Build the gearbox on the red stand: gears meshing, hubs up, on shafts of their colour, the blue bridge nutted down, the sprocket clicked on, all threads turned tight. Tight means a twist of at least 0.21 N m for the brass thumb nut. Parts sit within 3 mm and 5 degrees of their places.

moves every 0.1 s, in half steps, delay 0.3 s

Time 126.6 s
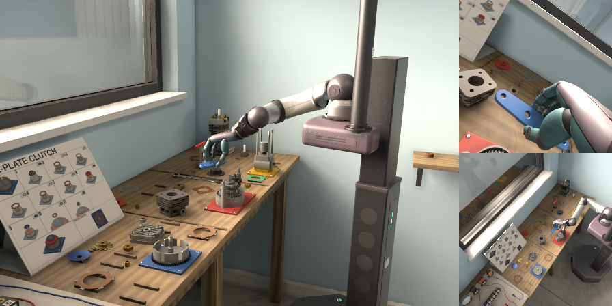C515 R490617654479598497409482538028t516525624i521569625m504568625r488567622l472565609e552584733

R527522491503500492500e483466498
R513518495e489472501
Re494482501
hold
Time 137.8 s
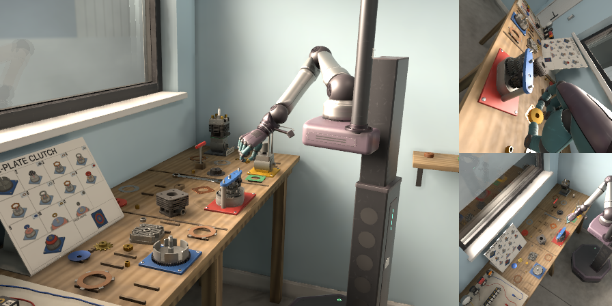C515 R517625683462592506445483418012t517528606i517565608m506544564r490541557l478540552e599529756

R462484405534400491500e338408370
R460490401533400481500
R457494401531402473500
R454496395530404462500
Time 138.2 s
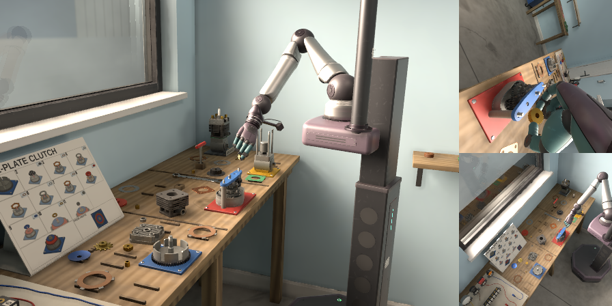C515 R511618668455589498505501400012t517528606i517565608m506545563r490542556l478542551e578511744

R453500392528410454500
R455510392523420454500
R462520400519436459500
R473528426512458471500
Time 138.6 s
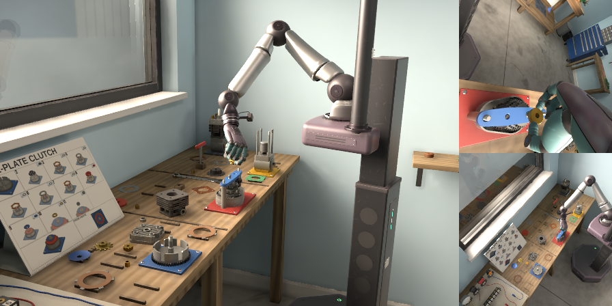C515 R503618650474596493562511423012t517528606i517565608m506545563r490542556l478542551e549504718

R485528454508476485500
R495524478
R500518491
hold
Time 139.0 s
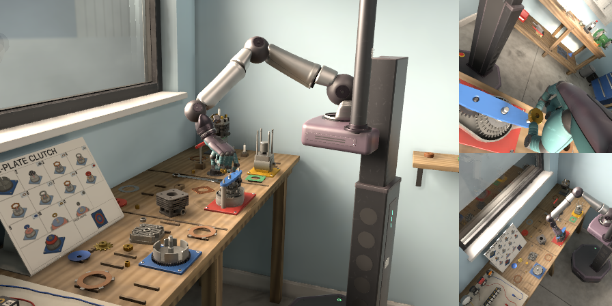C515 R497622633499600499587500451012t517528606i517565608m506545563r490542556l478542551e528519693

hold
hold
hold
R505500502502500499500
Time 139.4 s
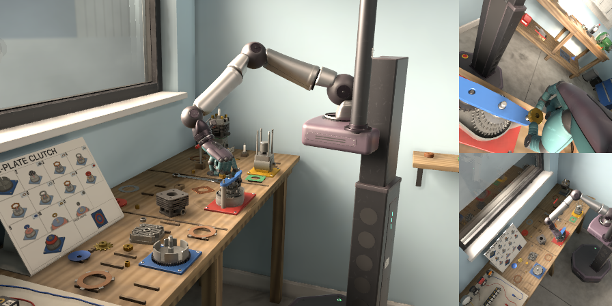C515 R497626632500600500589500453012t517528606i517565608m506545563r490542556l478542551e525524689

R508502503
R508504503
R505504502502500499500
R504506503
R503506501
R503508501
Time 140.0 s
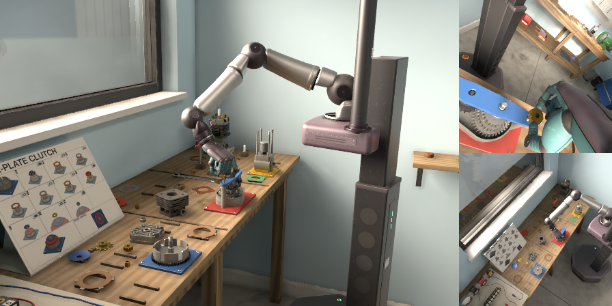C515 R497626632501600501589500454012t517528606i517565608m506545563r490542556l478542551e525524689

R503510501
R503508501
R503506501500506500500
R503502501500530500500t502511495i502488494r500501500
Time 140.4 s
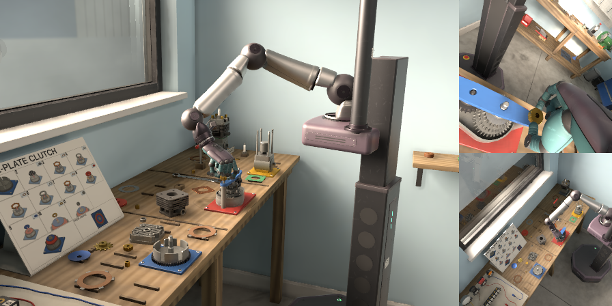C515 R497627632501600501589500454012t517528606i517565608m506545563r490542556l478542551e524525688

R501500502501560502500
R501500502501596502500
R499500503500622500500
R500500504498638501500e548442565
